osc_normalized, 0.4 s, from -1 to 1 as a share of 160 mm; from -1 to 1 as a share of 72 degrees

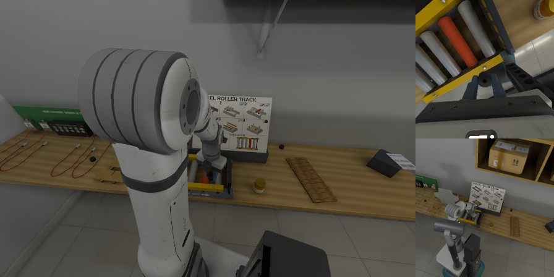R 83 -335 152, 0 0 -100, -98 20 0, 28. Base. Head -70 39. Camera -48 69 698, 26 -73 -63, -94 -34 0

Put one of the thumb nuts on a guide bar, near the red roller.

[-0.001, 0.001, -0.101, 0.000, 0.000, 0.000, 1.00, 0.000, 0.000, 0.000, 0.000, 0.000]
